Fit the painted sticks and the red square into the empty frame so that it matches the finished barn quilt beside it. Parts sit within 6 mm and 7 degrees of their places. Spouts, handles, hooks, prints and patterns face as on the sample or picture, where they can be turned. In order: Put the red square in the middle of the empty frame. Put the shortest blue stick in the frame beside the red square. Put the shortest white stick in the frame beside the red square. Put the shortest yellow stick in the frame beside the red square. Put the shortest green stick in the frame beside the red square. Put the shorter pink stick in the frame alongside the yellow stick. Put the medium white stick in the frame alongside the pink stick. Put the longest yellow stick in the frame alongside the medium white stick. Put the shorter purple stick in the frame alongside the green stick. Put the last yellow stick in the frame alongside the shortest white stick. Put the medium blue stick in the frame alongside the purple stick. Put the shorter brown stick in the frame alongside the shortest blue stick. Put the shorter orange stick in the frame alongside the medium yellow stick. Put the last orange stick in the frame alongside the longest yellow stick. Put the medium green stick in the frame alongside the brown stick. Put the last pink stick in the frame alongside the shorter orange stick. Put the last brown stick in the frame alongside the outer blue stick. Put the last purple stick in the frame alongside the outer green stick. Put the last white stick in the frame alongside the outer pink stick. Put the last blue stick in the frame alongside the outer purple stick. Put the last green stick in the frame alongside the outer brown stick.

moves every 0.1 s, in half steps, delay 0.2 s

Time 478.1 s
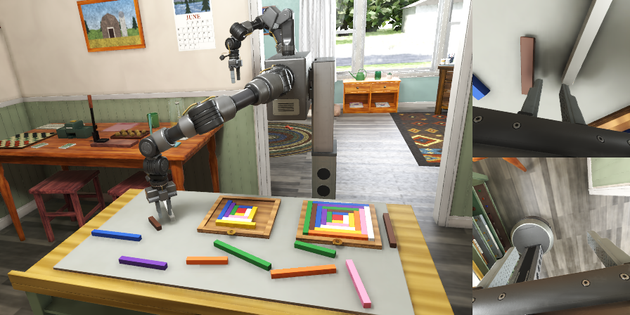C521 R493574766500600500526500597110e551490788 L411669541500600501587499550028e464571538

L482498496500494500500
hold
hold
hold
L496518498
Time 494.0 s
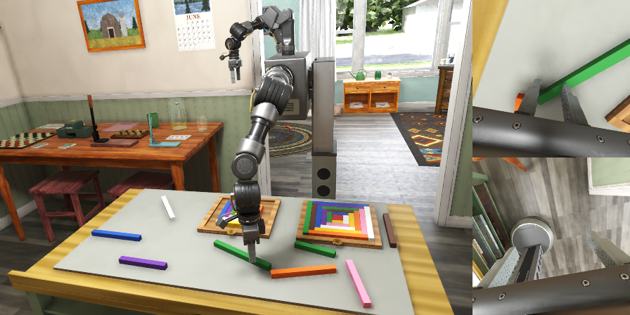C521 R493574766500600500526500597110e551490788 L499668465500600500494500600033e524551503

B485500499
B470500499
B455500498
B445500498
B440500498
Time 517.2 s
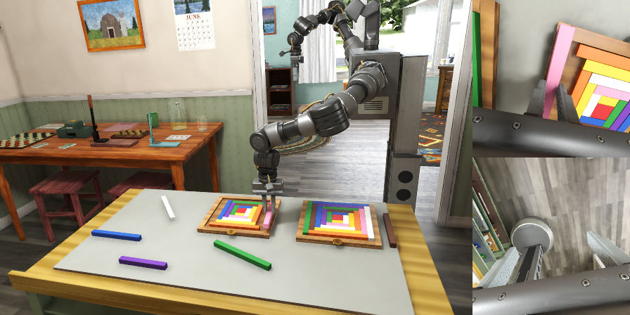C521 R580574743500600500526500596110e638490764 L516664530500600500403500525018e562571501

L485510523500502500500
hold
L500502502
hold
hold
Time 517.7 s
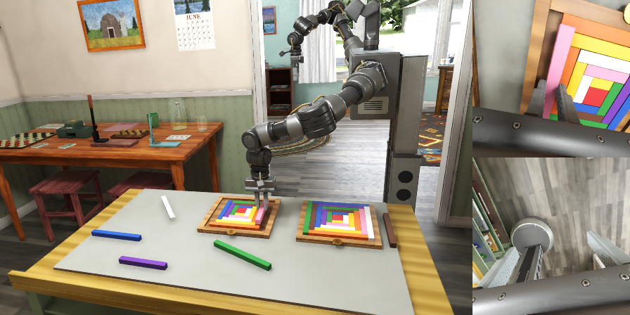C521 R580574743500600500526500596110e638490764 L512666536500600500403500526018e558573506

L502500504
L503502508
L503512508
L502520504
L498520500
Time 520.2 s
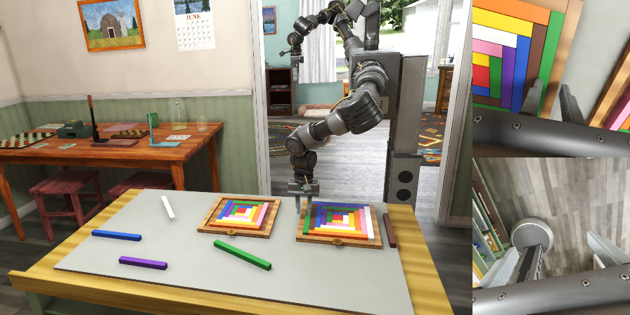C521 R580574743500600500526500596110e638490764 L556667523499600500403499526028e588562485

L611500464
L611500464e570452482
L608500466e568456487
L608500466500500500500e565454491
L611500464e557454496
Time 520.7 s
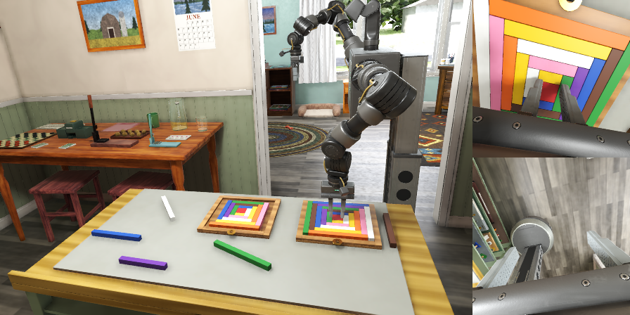C521 R580574743500600500526500596110e638490764 L583667514499600500403499526028e606550480

L609500464e557456498
L606500466e554462500
L594498470
L582500473
L559506480
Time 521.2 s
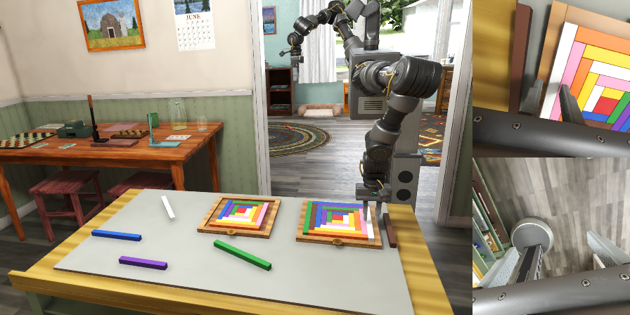C521 R580574743500600500526500596110e638490764 L610667506500600500403500526028e620540480

L538512486
L517510496
L506504499
hold
hold
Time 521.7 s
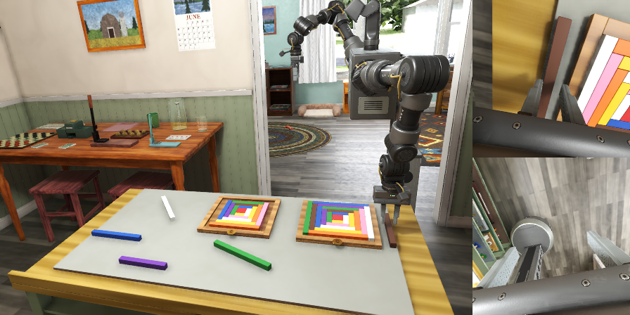C521 R580574743500600500526500596110e638490764 L619669503500600500403500526028e622540480

L502516498e478516498
L505532494e456532497
L502530496e458528497
L502514498e474518501
hold
hold
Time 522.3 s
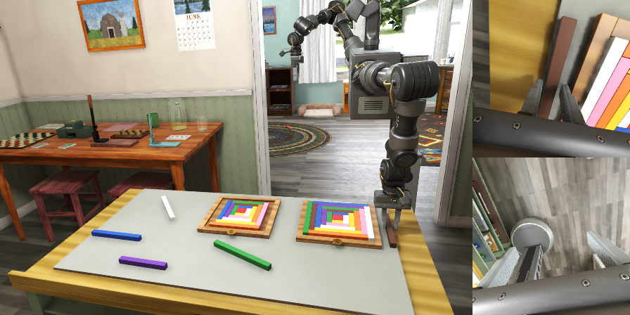C521 R580574743500600500526500596110e638490764 L620674502500600500403500526028e615545479

hold
L500500500500500500483
hold
hold
hold
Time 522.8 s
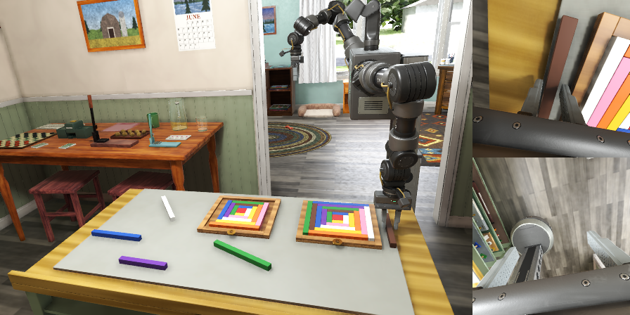C521 R580574743500600500526500596110e638490764 L620674502500600500403500526023e615545479

L500496500
L500480500e504480502
L498462502500500500490e509460505
L487454511
L471458523
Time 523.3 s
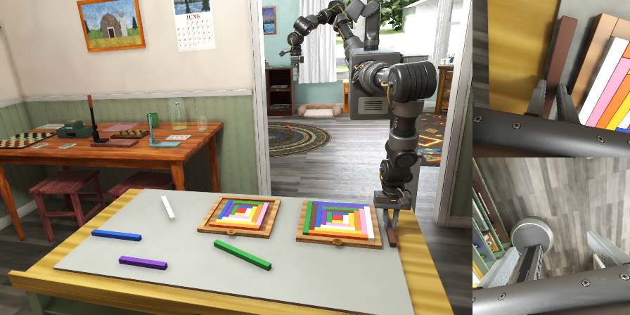C521 R580574743500600500526500596110e638490764 L620671502500600500403500526018e616541480

L445474542
L425490556500502500500
L430498552
L452496535
L478498518
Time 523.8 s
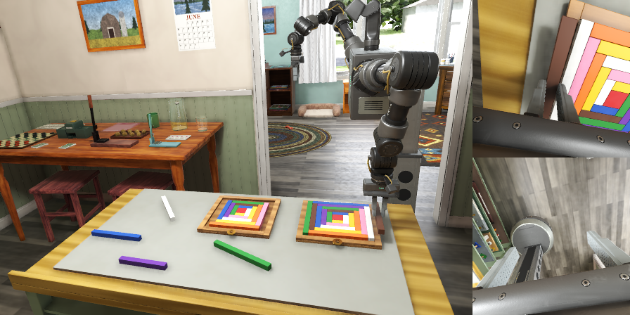C521 R580574743500600500526500596110e638490764 L608664511499600500404499527018e613539480

L493498505
hold
hold
hold
B502500500
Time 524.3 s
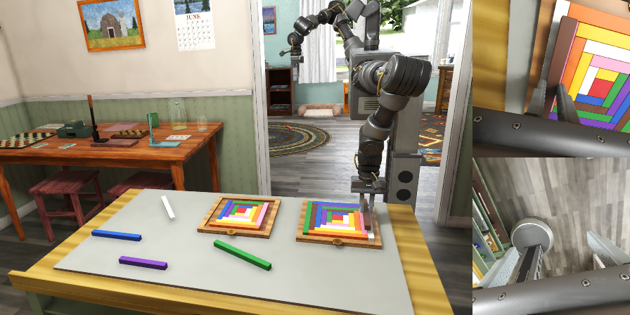C521 R580574743500600500526500596110e638490764 L604664514499600500404500527018e611540480

B507500500
B515500500
L498500502 B524500500
B532500500
B539500500
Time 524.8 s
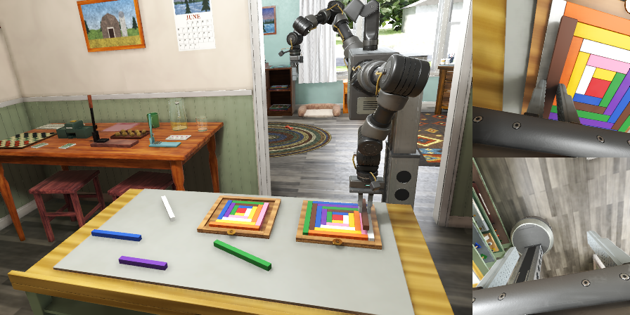C521 R577574744500600500526500596110e633490766 L600664515499600500404499527018e606540482

B546500500
B553500500
B558500500
B562500501
B566500501
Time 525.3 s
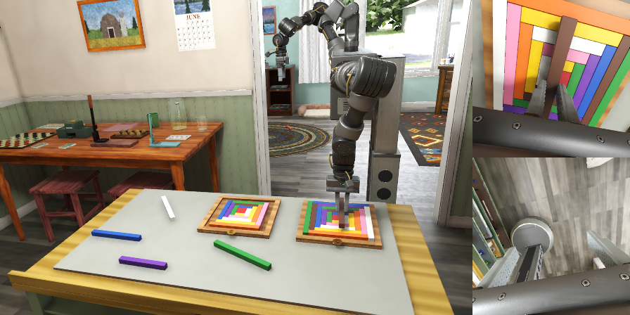C521 R554574750500600500526500596110e609490772 L578664522499600500404499527018e582540488

B570500501
B573500500
B575500500
B574500500
B574500501
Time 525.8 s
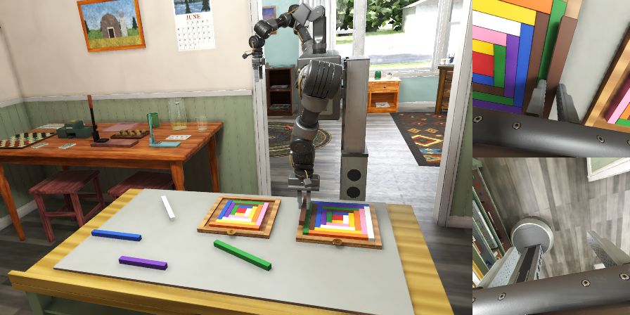C521 R519574759500600500526500597110e573490782 L543664531499600500404499526018e547540498

B573500501
B570500500
B567500500
B564500500
B558500501
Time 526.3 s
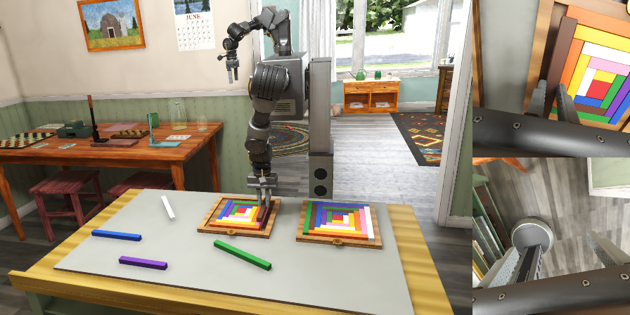C521 R482574769500600500526500597110e538490792 L507664541500600500404500526018e511540507

B553500500
B546500500
B539500500
B531500501
B523500500
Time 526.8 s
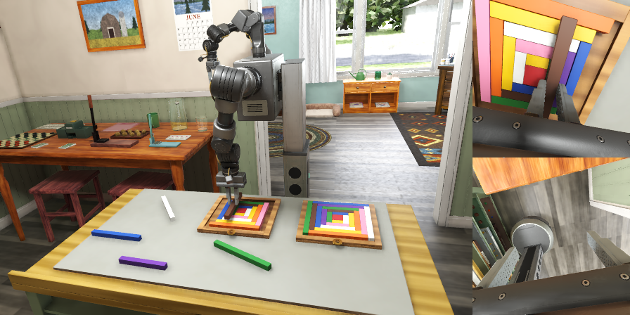C521 R455574776500600500526500597110e512490798 L480664548500600500404500526018e486540514

B515500500
B507500500
hold
hold
hold
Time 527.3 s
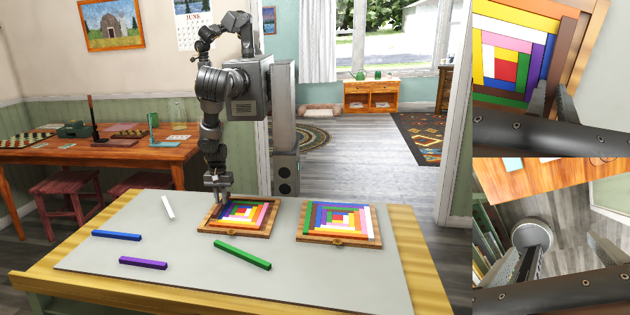C521 R446574778500600500526500597110e505490800 L471664550500600500403500526018e479540516

hold
hold
L489508507
L483514512500500498500
L485512510
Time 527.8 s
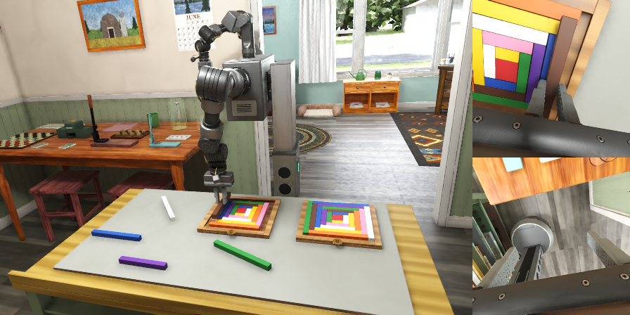C521 R447574778500600500526500597110e505490800 L472664550500600500403500526018e479541516

hold
hold
hold
hold
hold
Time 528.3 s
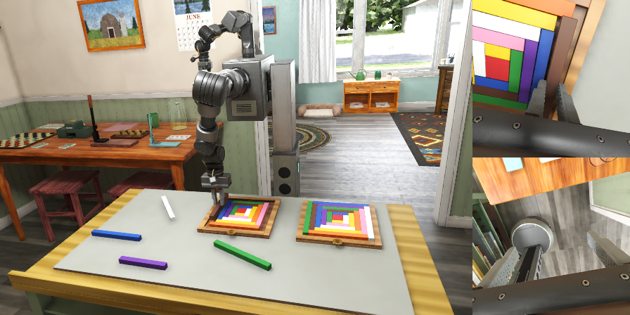C521 R447574778500600500526500597110e505490800 L469666552500600500403500526018e477543516

L500512500
L500522498
L502524498
L504516496
L504510496
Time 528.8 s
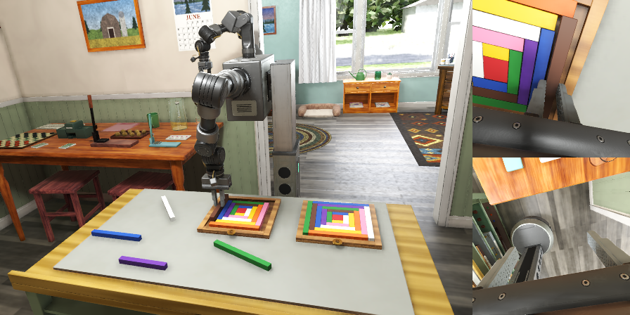C521 R447574778500600500526500597110e505490800 L469669552500600500403500526018e475546516

L502506496500500502510
hold
hold
hold
L500496500500500500505
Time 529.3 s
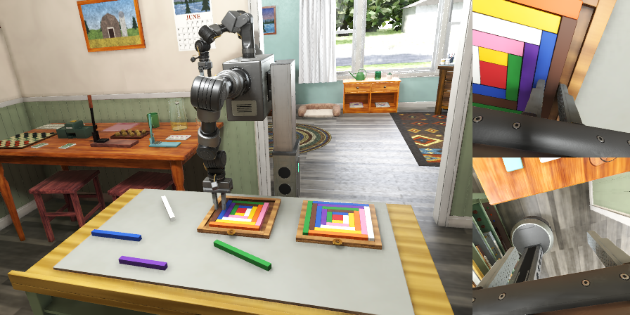C521 R447574778500600500526500597110e505490800 L470671551500600500404500526028e474547516

L500484498500502500500
L497474494500504500500
L490478479500512500500
L482492462500522500500
L474500443500532500500
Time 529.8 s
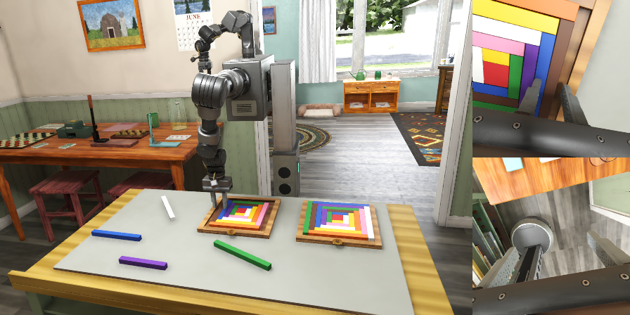C521 R447574778500600500526500597110e505490800 L469667550500600500404500528033e477543516

L467500432500538500500
L464500426500542500500
L466500428500542500500
L466500428500542500500e504498500
L466498426500542500500e502500500
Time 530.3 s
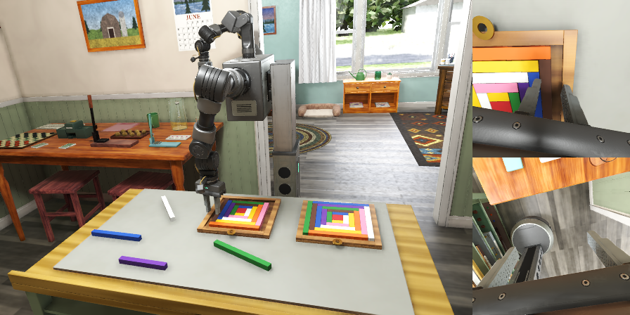C521 R447574778500600500526500597110e505490800 L462667534500600500417500556033e479539516

L466500426500542500500e498502500
L466500426500542500500e494506499
L464500428498542500500
L466500428498540500500
L466508428500542500500
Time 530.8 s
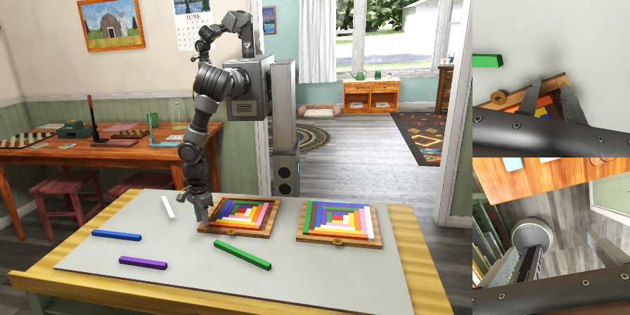C521 R447574778500600500526500597110e505490800 L453667516500600501443500582033e478540516

L466512426500542500500
L464508426500542502500
L466502426500542502500
L466498426498542500500
L466496428498542500500
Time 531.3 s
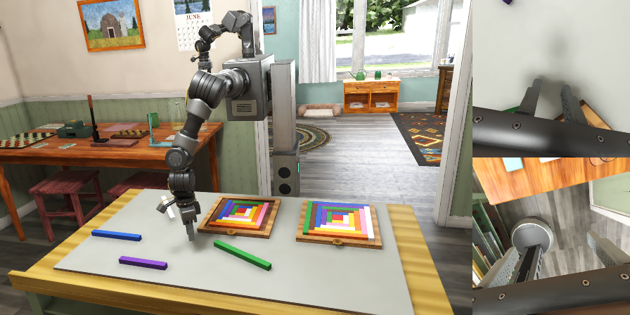C521 R447574778500600500526500597110e505490800 L445669497500600501477499597033e472546516

L466496428500542500500
L466498428500542500500
L469498434498538500500
L474498445498530502500
L482498460498522502500
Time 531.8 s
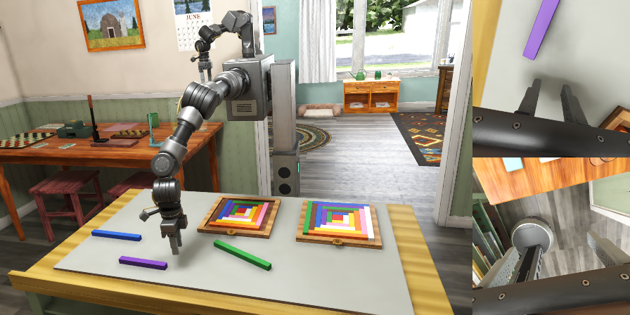C521 R447574778500600500526500597110e505490800 L436668478500600501514499599033e465557518

L489498473500516500500
L493498487
hold
hold
hold
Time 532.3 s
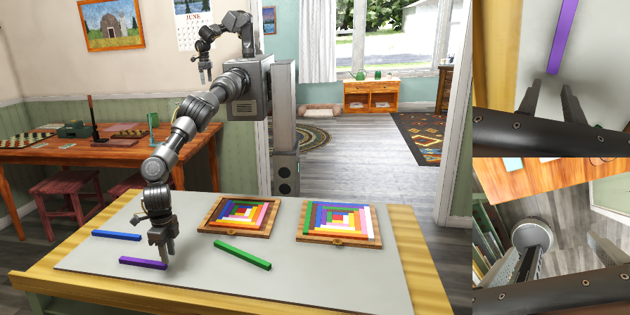C521 R447574778500600500526500597110e505490800 L432668471500600501528499596033e461564519

hold
B504500500
B517500499
B533500498
B544500498
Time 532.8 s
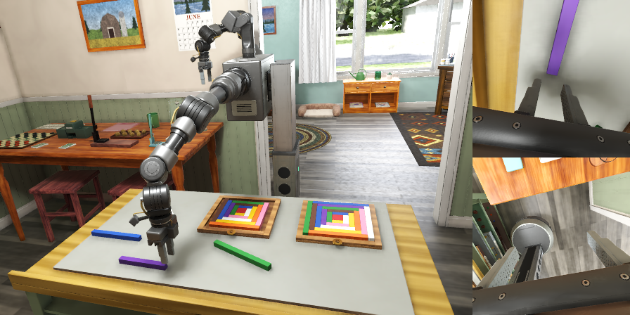C521 R446574779500600500526500597110e503490801 L431667471499600501528500596033e459564520

B547500498
B540500498
B525500498
L510498497500500502500
hold
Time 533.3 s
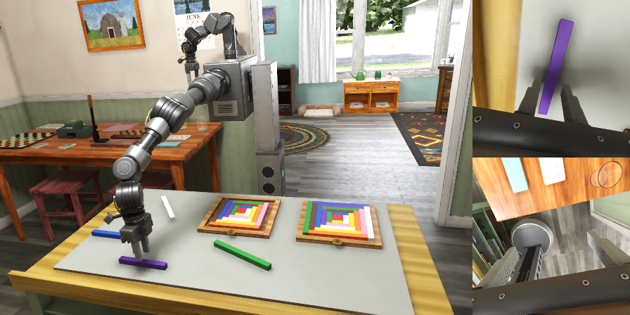C521 R424575785501600500527500596110e484490806 L408668478501600500529500596033e438564525

hold
hold
hold
hold
hold
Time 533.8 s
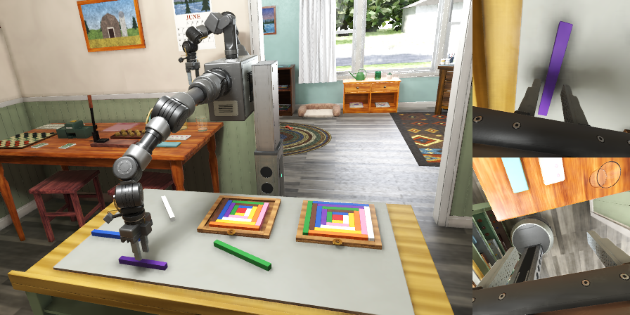C521 R426574785500600500527500596110e484490806 L409668477500600500529500596033e438564525

hold
hold
hold
L492504503
L489510505
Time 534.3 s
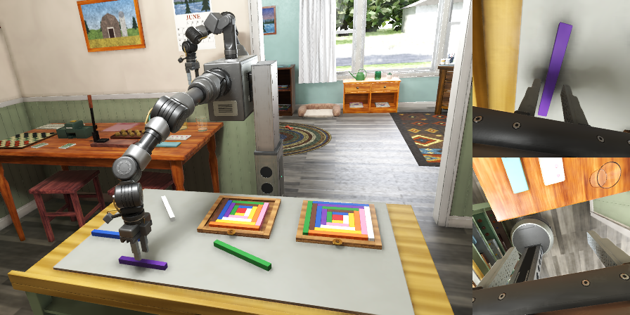C521 R426574785500600500527500596110e484490806 L409668477500600500529500596033e438564525

L492524503
L498536500
L500530500
L500514500
hold
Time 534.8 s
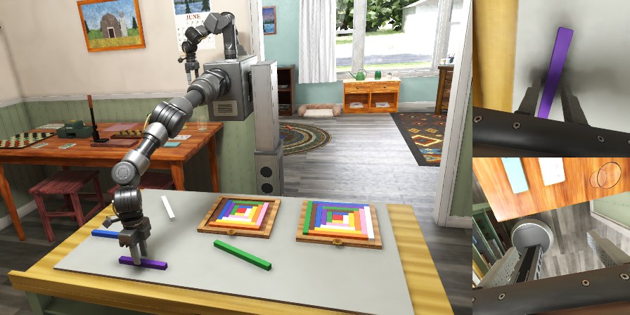C521 R426574785500600500527500596110e484490806 L408674478500600500529500596033e436570527

hold
L500500500500500500478
L500500500
hold
hold
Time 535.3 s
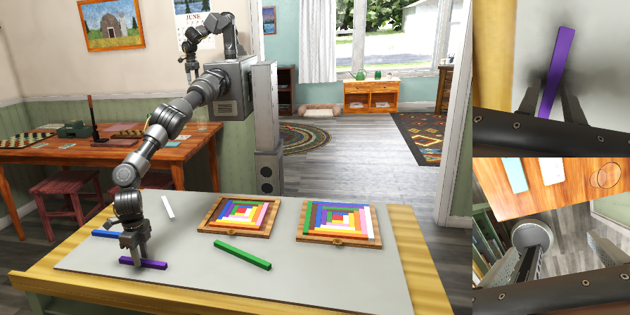C521 R426574785500600500527500596110e484490806 L408674478500600500529500596033e436571527

hold
hold
hold
hold
hold
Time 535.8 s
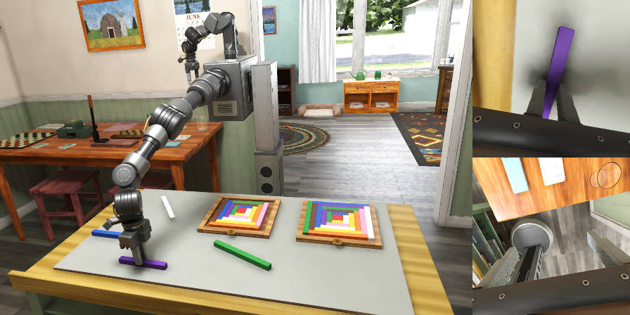C521 R426574785500600500527500596110e484490806 L408674478500600500529500596018e436570527

L500496500
L500492500
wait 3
R500498500 L500498500
R500490500e500490500 L500490500e502488500
R500476500e500476500 L500474500e502472500
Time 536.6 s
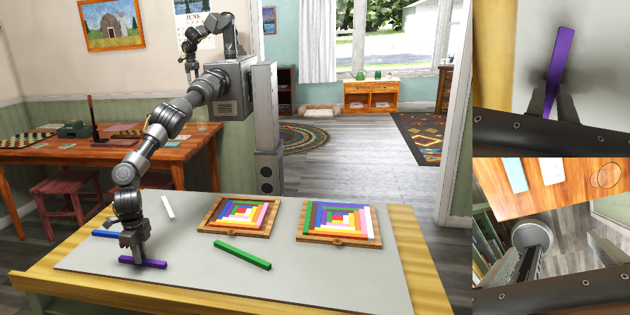C521 R426574785500600500527500596110e484490806 L408673478500600500529500596018e436570527

R500460500e500460498 L502458500e502458498
R502448502e502452496 L502446500e504448496
R502448502e502452498 L502446500e502448498
R500450500e500454500 L500450500e500450500
R500456500e500456500 L498456502e500456500
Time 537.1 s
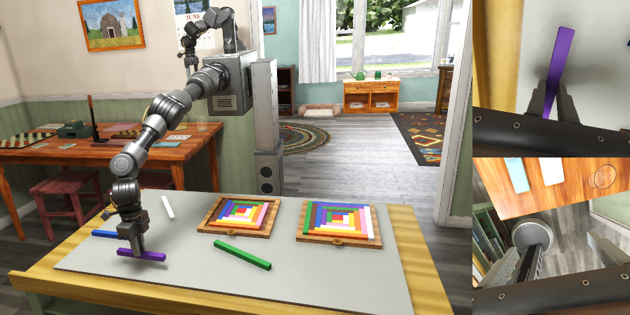C521 R426564785500600500527500596110e485480806 L408662478500600500529500596018e437559526

R500458500e500458500 L498458500e500458500
R500464500e498460502 L502464500e500464502
R500478500e495470506 L500476500e498476504
L502492500
hold
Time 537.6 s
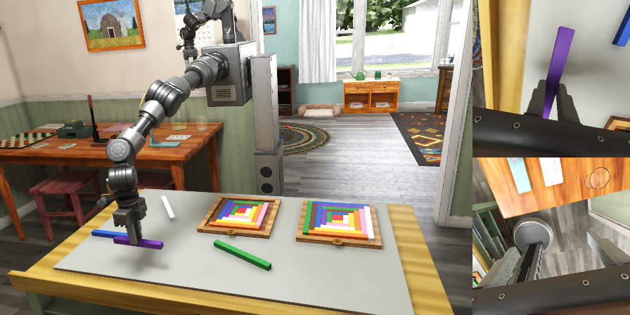C521 R426554785500600500527500596110e484470806 L408653478500600500529500596018e436549527

hold
hold
hold
R502498500 L511500509
L526502523
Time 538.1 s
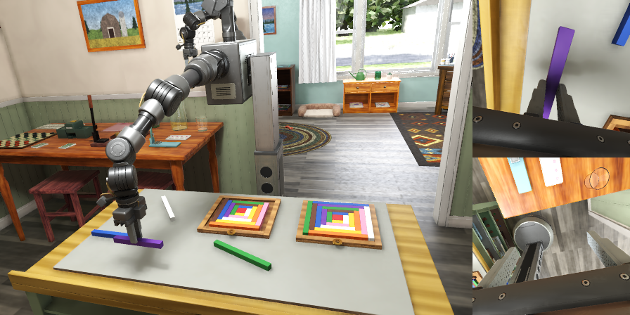C521 R426554785500600500527500596110e484470806 L408653478500600500529500596018e436549527

L544504541
L556506557
L571506568
L578508577
L582510580
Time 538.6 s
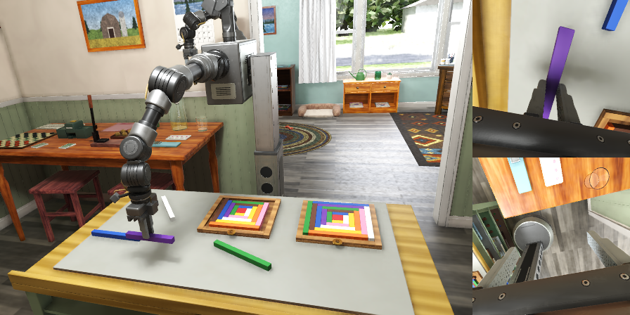C521 R426554785500600500527500596110e484470806 L419655489500600500529500596018e443535524

L582512580
L580512577
L580512579500498500500
L582510580
L582510578
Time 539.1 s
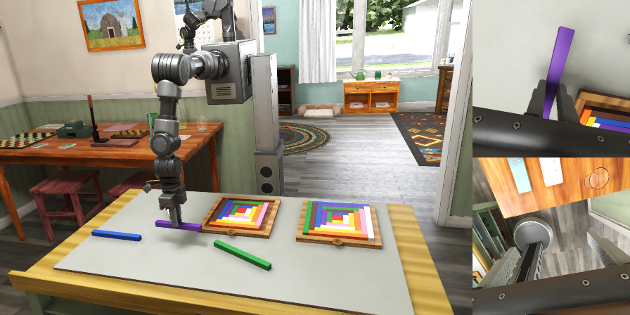C521 R426554785500600500527500596110e484470806 L439658509500600500528500596018e446526523

L582512578
L580512577
L580512577
L580512577
L580512577
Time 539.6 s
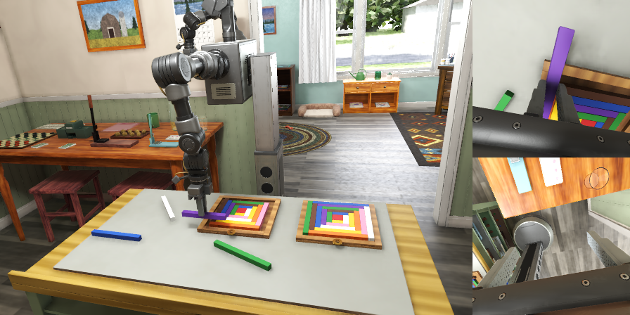C521 R426554785500600500527500596110e484470806 L460660529500600499528501596018e446529523

L580510577
L582510578502498500500
L582512578
L580512579
L578510577
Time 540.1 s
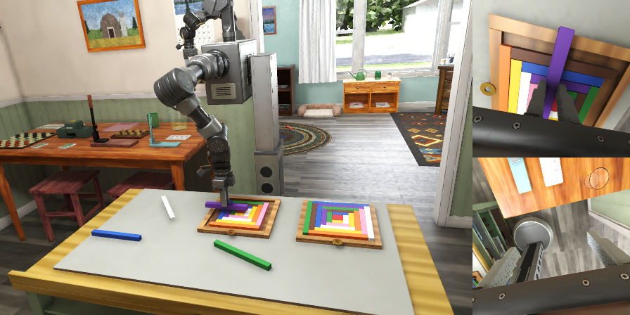C521 R426554785500600500527500596110e484470806 L480663548500600500527500596018e447546523

L571504568
L562502557
L543506543
L527510527
L511510513
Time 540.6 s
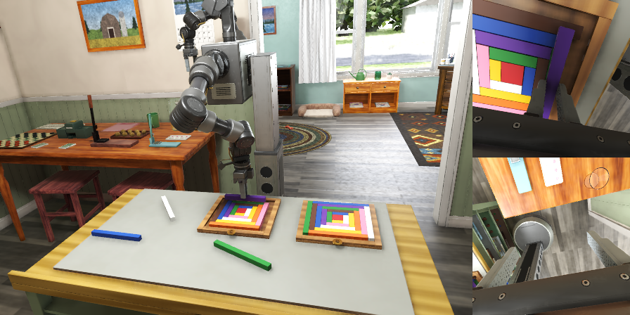C521 R426554785500600500527500596110e484470806 L497665564500600500527500596018e456568527

L504504504
hold
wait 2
L502510502500498498500
L504522502
L502524502
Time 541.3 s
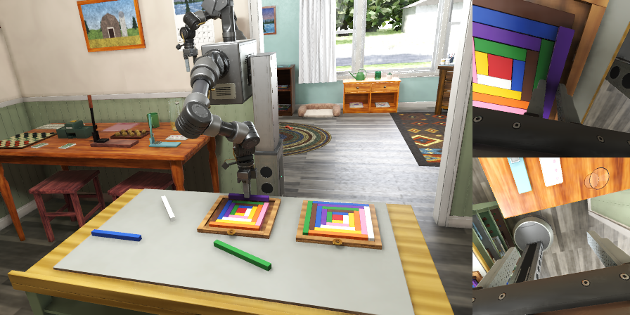C521 R426554785500600500527500596110e484470806 L499666566500600500527500596018e458571528

L500516498498500500500
L498508498
L498504498500500500510
L498502500
hold
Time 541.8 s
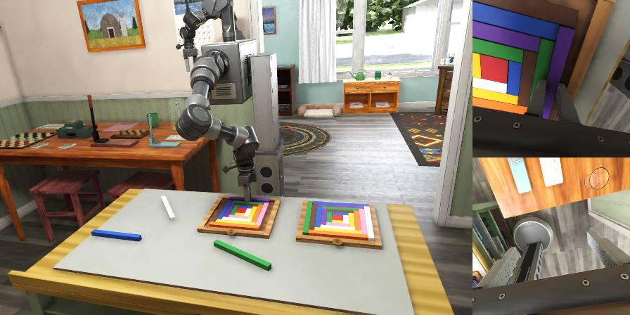C521 R426554785500600500527500596110e484470806 L499670566500600500526500597018e457573529

hold
L500498500
L498486500500498500500
L494474499500496500500
L484478500500488500500
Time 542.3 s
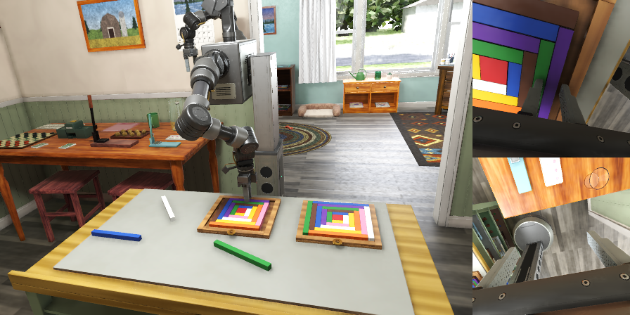C521 R426554785500600500527500596110e484470806 L498670566500600500526500597028e457572528

L473492503500480500500
L460500502500470500500
L449500502500464500500
L443500502500460500500
L445500502500460500500
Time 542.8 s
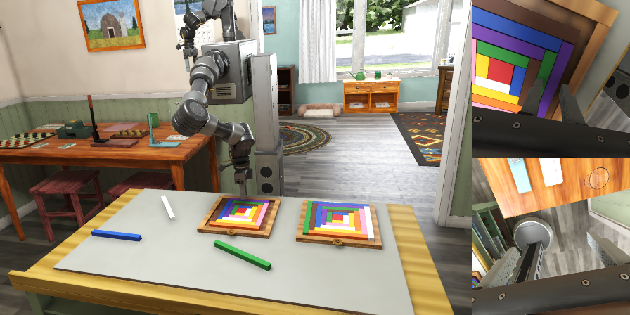C521 R426554785500600500527500596110e484470806 L492667566500600500509500600028e453566527

L445500502500460500500
L445498502500460500500
L445500502500460500500
L445500502500460500500
L445500502500460500500
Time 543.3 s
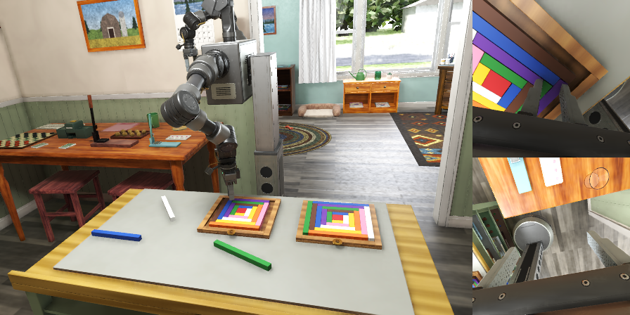C521 R426554785500600500527500596110e484470806 L478667567500600500475500597028e447557525

L445500502500458500500
L445500504500458500500
L445500502500460500500
L445500502500460500500
L445500502500460500500
